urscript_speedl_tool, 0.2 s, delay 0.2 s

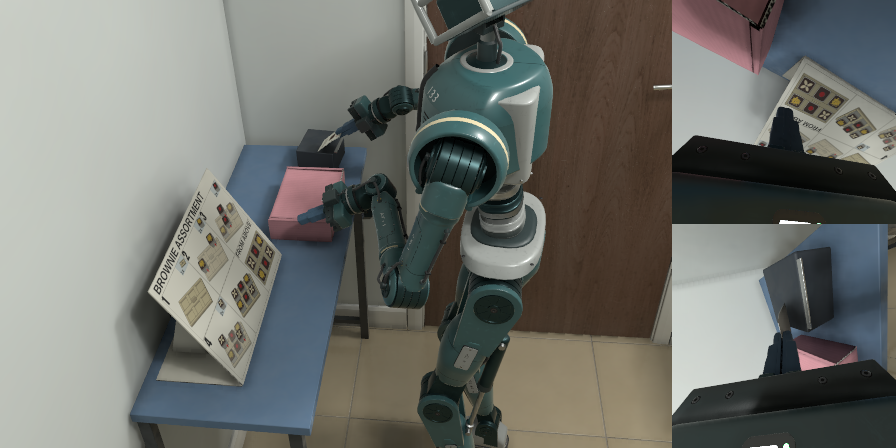R -60 1137 1840, -79 57 25, 54 82 -16, 0. L -154 1155 1481, -90 42 9, 1 22 -98, 0. Base. Camera 1273, -4 62 78, 100 6 0

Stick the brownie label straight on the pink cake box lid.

speedl(in_tool([-0.206, -0.027, 0.024, 0.00, -0.13, -0.10]), a=5) # right
rq_move(245) # right
speedl(in_tool([-0.036, -0.027, 0.019, -0.17, 0.49, -0.45]), a=5) # left
rq_move(255) # left
set_base([0.000, 0.000, 0.00])
